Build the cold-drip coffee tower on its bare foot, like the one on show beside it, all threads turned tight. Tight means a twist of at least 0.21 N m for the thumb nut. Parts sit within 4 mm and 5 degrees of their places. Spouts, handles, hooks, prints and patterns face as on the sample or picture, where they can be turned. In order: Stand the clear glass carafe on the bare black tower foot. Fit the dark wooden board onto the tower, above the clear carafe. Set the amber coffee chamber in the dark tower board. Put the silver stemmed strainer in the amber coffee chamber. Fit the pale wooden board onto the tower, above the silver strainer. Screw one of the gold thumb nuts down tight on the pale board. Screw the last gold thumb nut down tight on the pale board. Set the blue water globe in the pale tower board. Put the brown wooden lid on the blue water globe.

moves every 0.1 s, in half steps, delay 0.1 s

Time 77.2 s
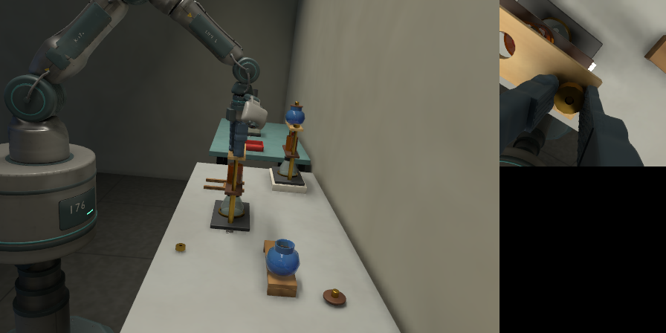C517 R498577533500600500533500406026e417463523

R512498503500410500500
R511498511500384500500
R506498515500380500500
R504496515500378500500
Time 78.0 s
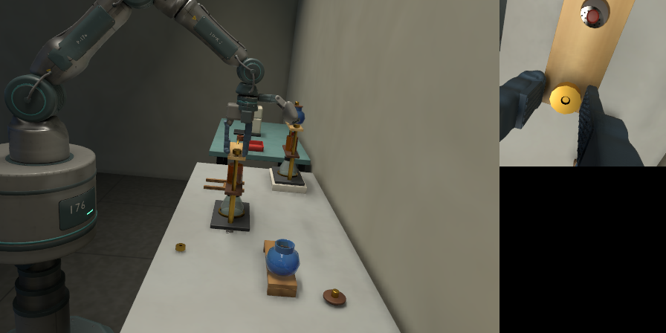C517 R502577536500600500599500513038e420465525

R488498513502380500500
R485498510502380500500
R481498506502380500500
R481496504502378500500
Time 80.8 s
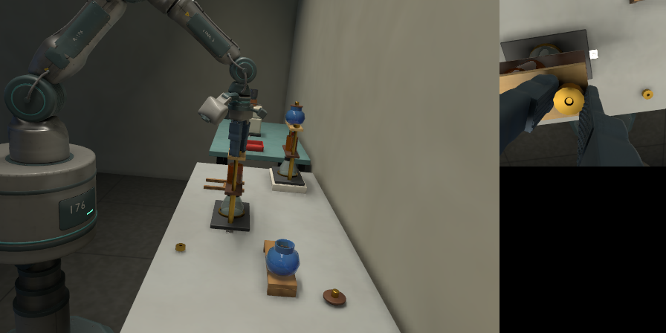C517 R496577533500600500455500411026e416462523

R489498509500616500500
R491498509500620500500
R493498511500620500500
R495498511500620500500
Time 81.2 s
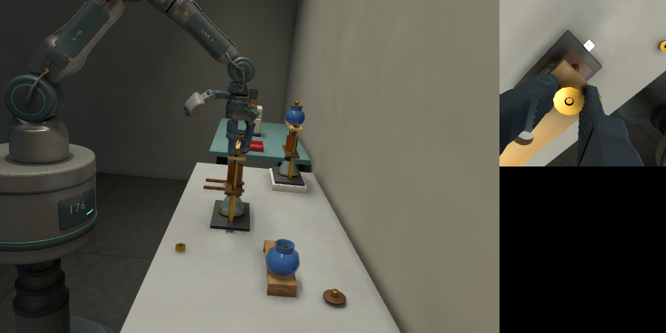C517 R494577535500600499408500461026e415461524

R499498512500622500500
R501498510500622498500
R503498510500622498500
R505498509500620498500
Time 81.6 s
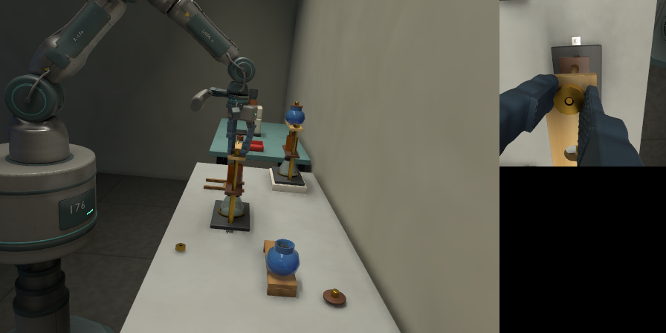C517 R494577537499600499410500544026e416462525

R508498505500620498500
R510498503500616498500
R506498501500590498500
R504498498500562498500
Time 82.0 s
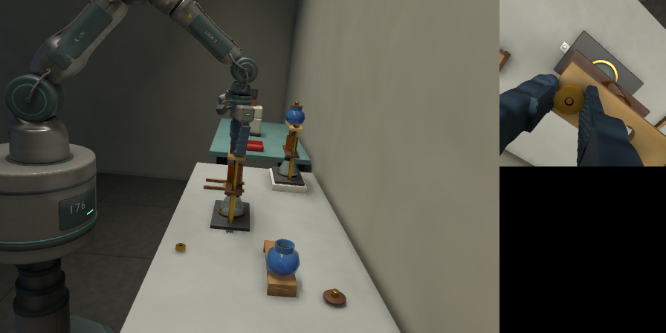C517 R497577539499600500472500596026e417463526

R502498498500544498500
R502498498498540498500
R500498498498540498500
R502498496500546500500
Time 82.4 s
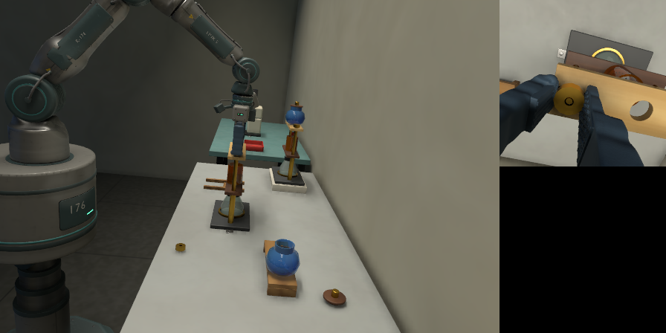C517 R498577539499600500509500600026e418463526

R505498494500572500500
R507498493500600500500
R507498491498616500500
R505498489498620500500
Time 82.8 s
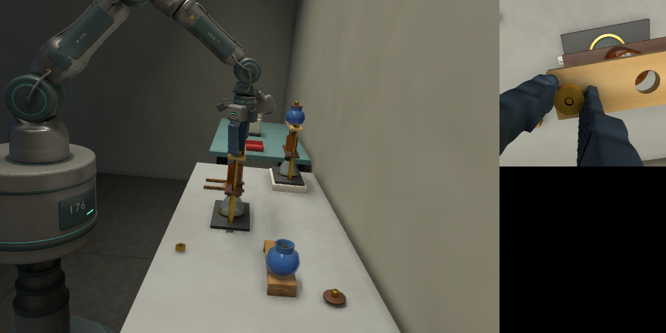C517 R499577539500600501555500584026e419464525

R504498486498620500500
R500498486498620500500
R498498486498620500500
R496498485498622502500
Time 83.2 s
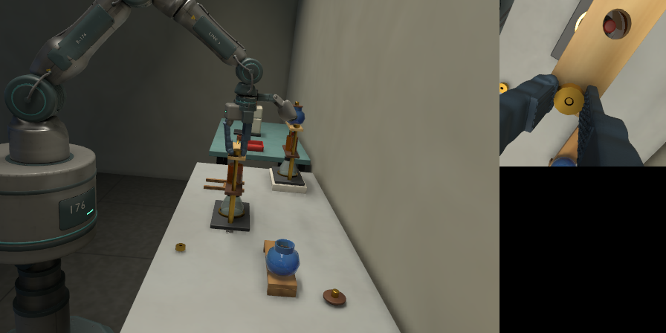C517 R501577536500600501599500515026e419464524

R492498485498622502500
R489498487498622502500
R487498488498620502500
R487498490498612502500
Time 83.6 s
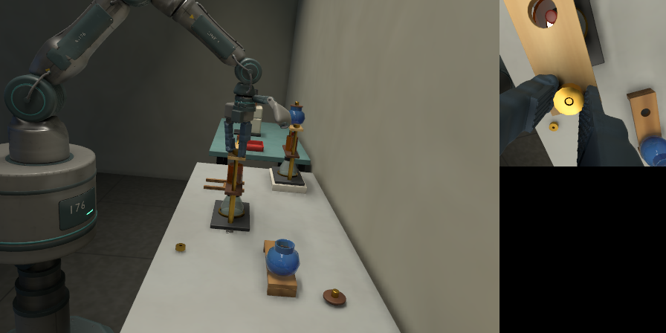C517 R500577534501600501577500436026e418464523

R489498495500574502500
hold
R496498498500504502500
hold
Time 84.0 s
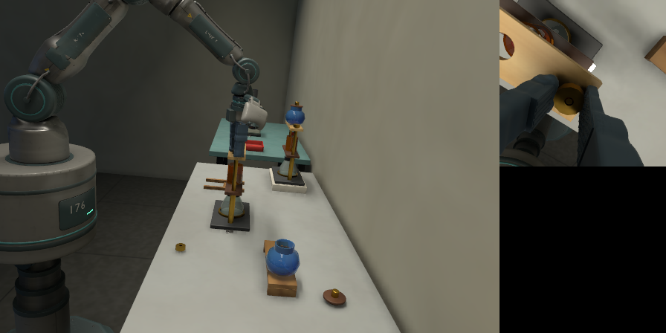C517 R499577533501600500533500405026e418463523

hold
R498496496500500500512
R501496492500492500500
R505494494500454500500
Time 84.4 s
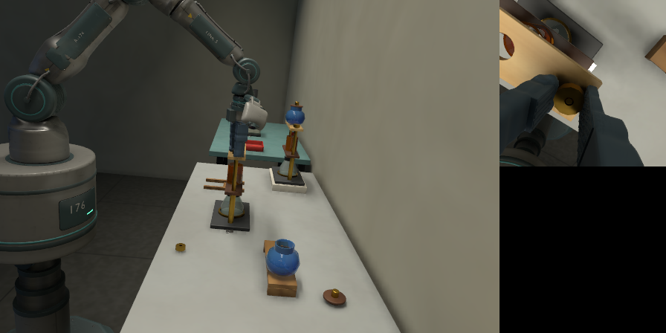C517 R498577533500600500533500406026e418463523

R510496501500410500500
R511496511500384500500
R508498515500378500500
R504496515502378498500
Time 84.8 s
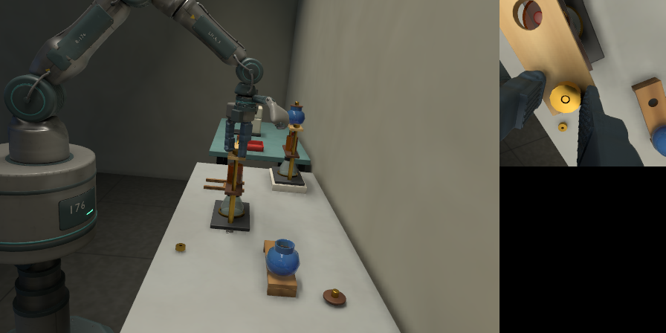C517 R501577533499600500581500442038e419464523

R500498514502378498500
R498496516502380498500
R494496515500380500500
R490496515500380500500
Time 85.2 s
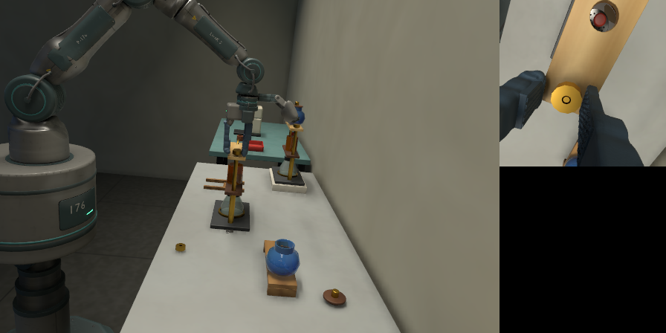C517 R501577537500600500597500523038e420465525

R487498513502378500500
R485498510502380500500
R483498506502380500500
R481496504502380500500
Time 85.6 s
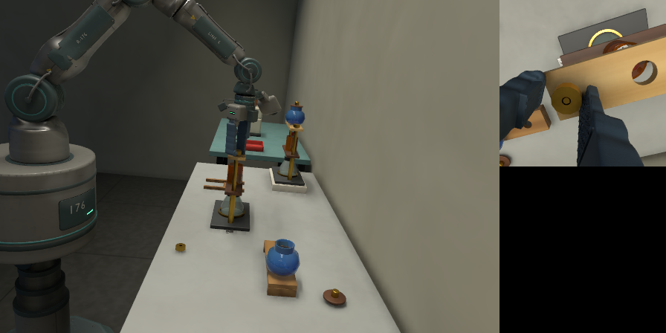C517 R499577539500600500548500588038e419464526

R480496500502378500500
R480498498500380500500
R483498494500380500500
R483498490500380502500
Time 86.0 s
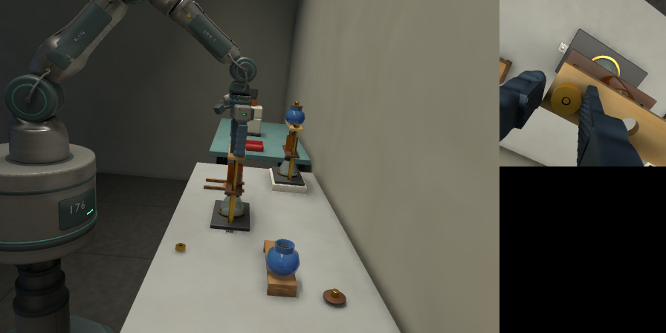C517 R496577540501600500466500594038e416462526

R485496486500378502500
R488496485500378502500
R490496483500380500500
R494498481500380500500
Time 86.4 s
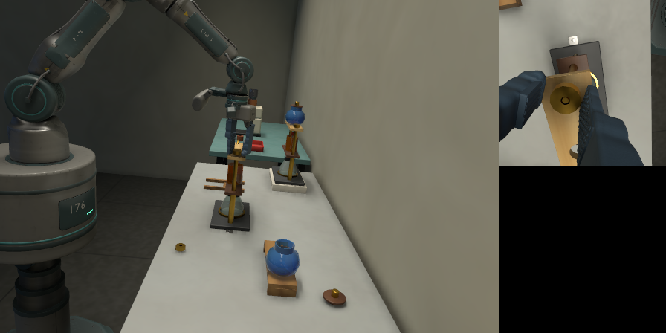C517 R494577537500600500407500536038e415461525

R498498482500380500500
R502498484500378500500
R506496485500380500500
R508496485500380500500
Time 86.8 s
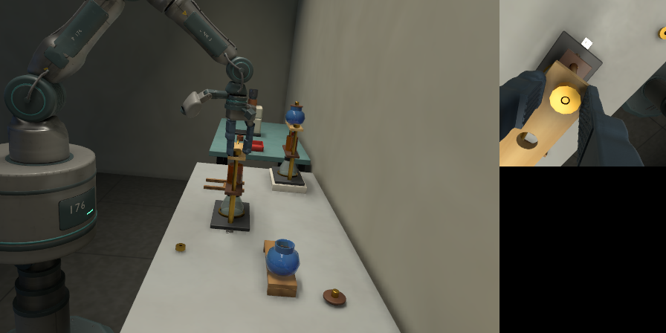C517 R494577534500600500411500454038e414461523

R510498487500388500500
R505498492500426500500
R500498496498468500500
hold
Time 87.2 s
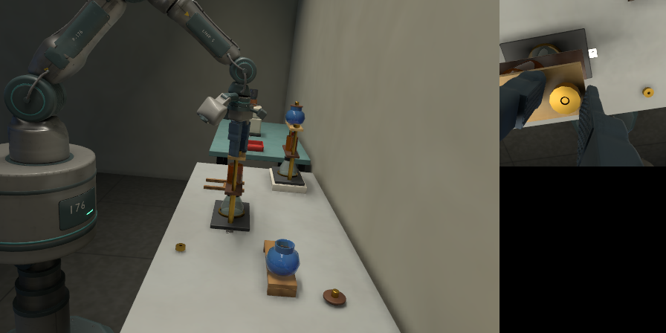C517 R496577532500600500456500410038e416462522

hold
R498496502500502498476
R500496504
R500496504
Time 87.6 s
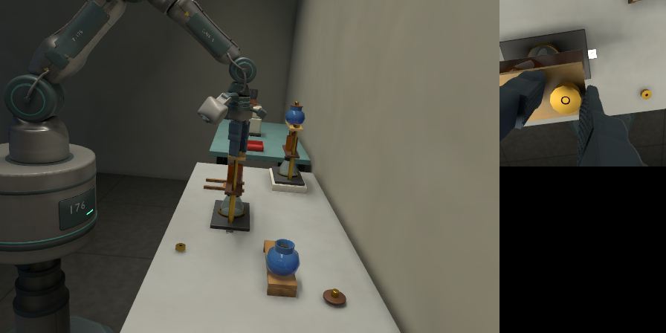C517 R496577532500600500457500410038e416462523

R498498502500508500500
R494498501500548500500
R489498505500590500500
R489498509500616500500
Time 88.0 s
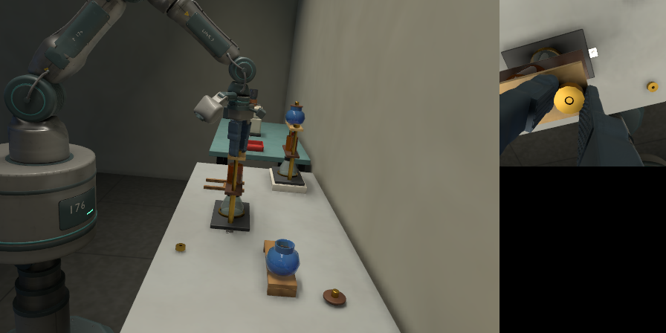C517 R495577533500600499439500421026e416462523

R491498509502620500500
R493498511502622500500
R495498511500622500500
R499498512500622500500
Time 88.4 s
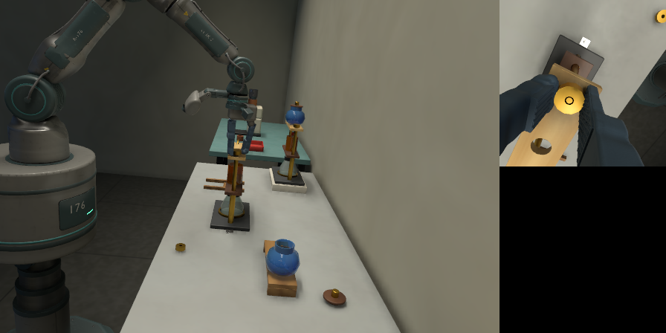C517 R494577536500600499400500493026e415461524

R501498510500620498500
R503498508500620498500
R505498507500620498500
R508498505500622498500
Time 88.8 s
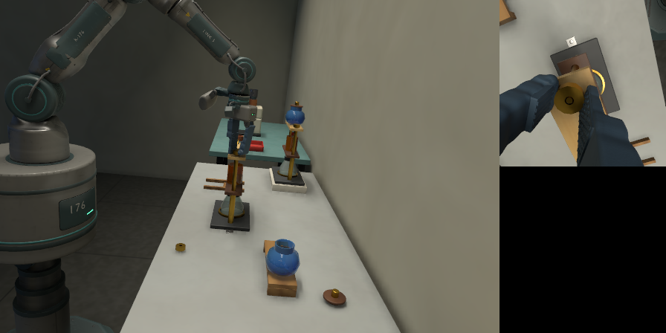C517 R495577538499600499428500570026e416462525

R510498503500622498500
R510498501498622498500
R510498497498620498500
R509498495498620498500
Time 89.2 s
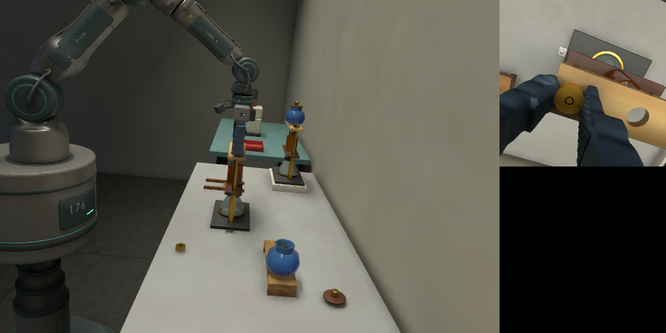C517 R498577539499600500505500600026e417463526

R509498493498622500500
R507498491498622500500
R505498489498622500500
R504498486498620500500
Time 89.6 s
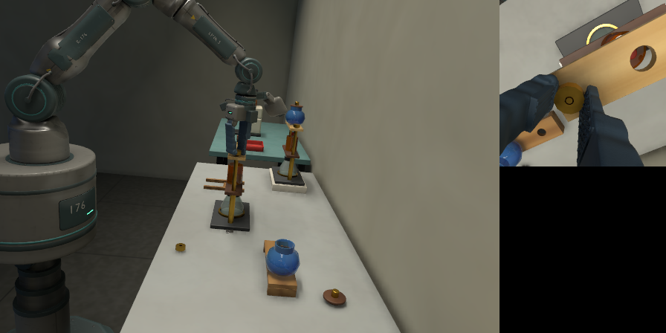C517 R500577538499600501578500563026e419464525

R500498486498620500500
R498498486498620500500
R496498485498622502500
R492498485498622502500
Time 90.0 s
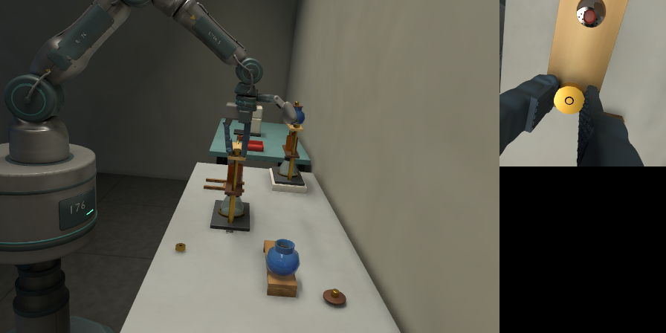C517 R501577535500600501599500483026e419464524

R489498487498622502500
R487498488498620502500
R487498490498612502500
R491498495500574502500
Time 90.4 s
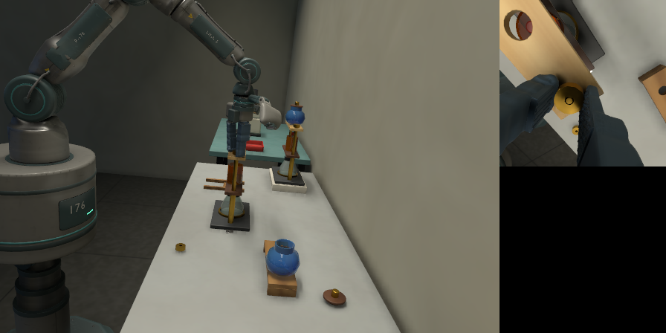C517 R499577533501600501553500415026e418463523

R494498497
R496498498500504502500
hold
hold
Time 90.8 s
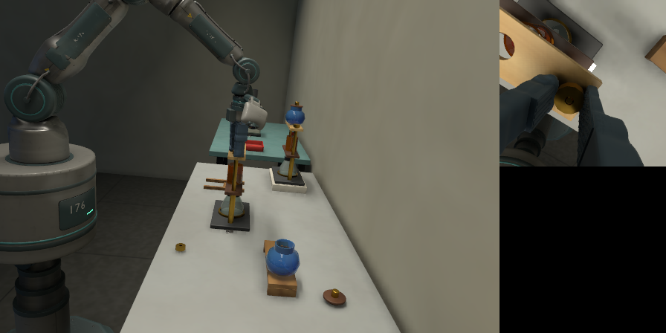C517 R498577533500600500533500405026e418463523

R498498496500500500512
R501498494500494500500
R505498494500456500500
R508496503500416500500
R509496509500392500500
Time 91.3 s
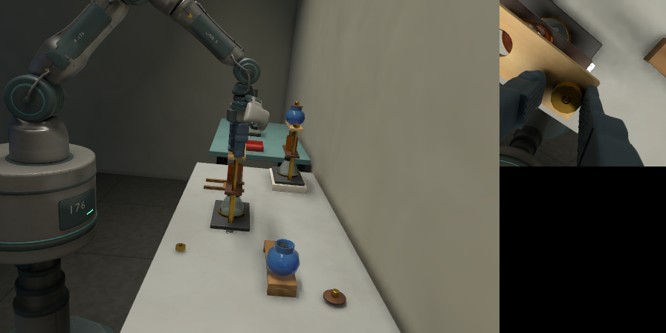C517 R499577532500600500542500409038e418463523

R509498513500388500500
R505498513500388500500
R502496514502388500500
R498496514502388498500
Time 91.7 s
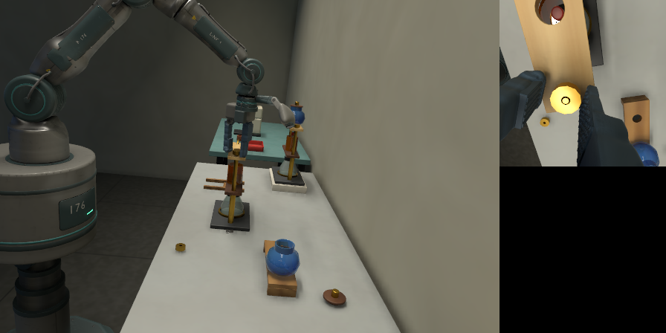C517 R501577534499600500593500464038e420465524

R496496514502388498500
R492496513502388498500
R490496513502388500500
R487498511500388500500
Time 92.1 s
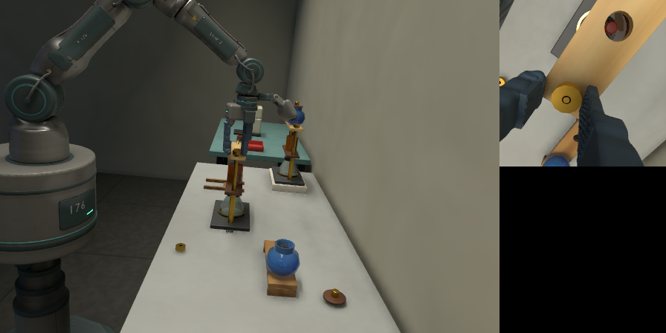C517 R501577537500600500591500541038e420465525

R485498508500388500500
R483498506502388500500
R484496502502388500500
R482498500500388500500
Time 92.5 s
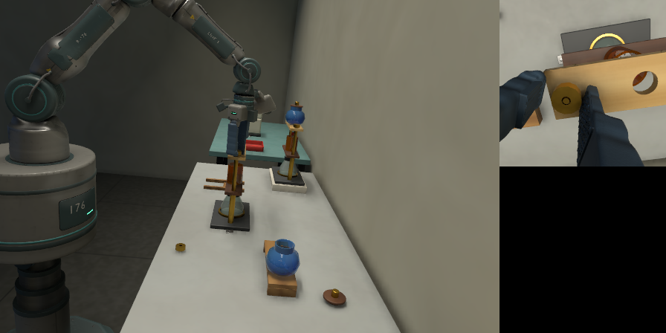C517 R499577540500600500536500593038e418464526

R482496498500396500500
R488496499500432502500
R494498497500472502500
hold
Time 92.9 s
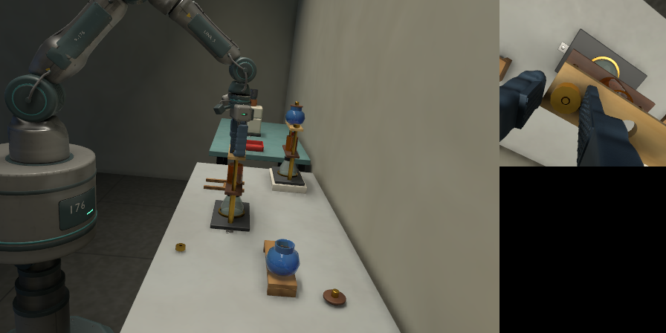C517 R496577540500600500469500595038e416462526

hold
R496496500
hold
hold
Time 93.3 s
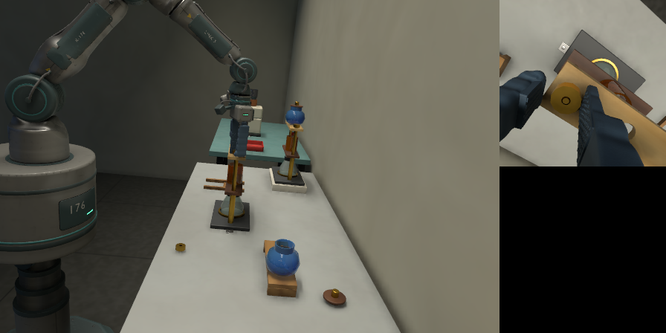C517 R496577540500600499467500595038e417463526

R496496500
hold
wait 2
R498498496502500500476
R501498492
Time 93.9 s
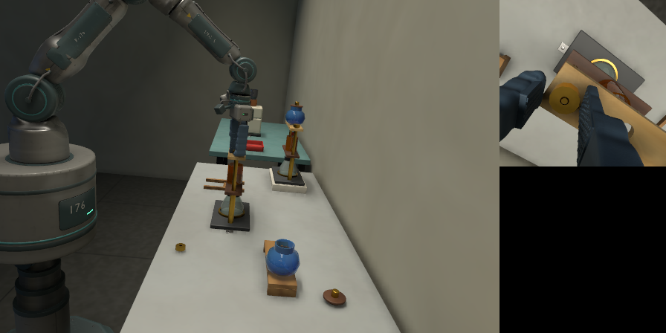C517 R496577540500600499468500595038e416462526

hold
R500496496500508498500
R502496500500546498500
R508496499498588500500
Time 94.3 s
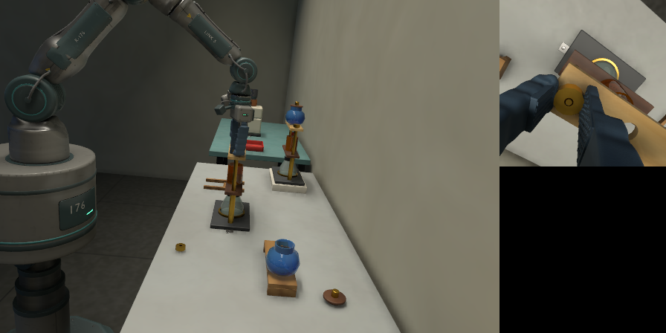C517 R496577539500600500472500596026e417463526

R510496497498614500500
R511496495498620500500
R509496493498620498500
R507496489498618498500
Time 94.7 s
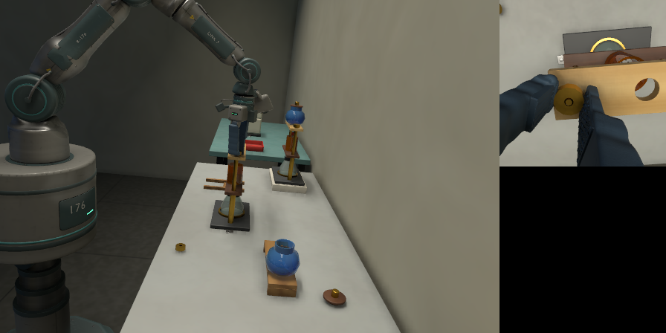C517 R499577539499600501547500588026e418464526

R506496487498618500500
R504496486498620500500
R500496484498620500500
R498496484498614500500
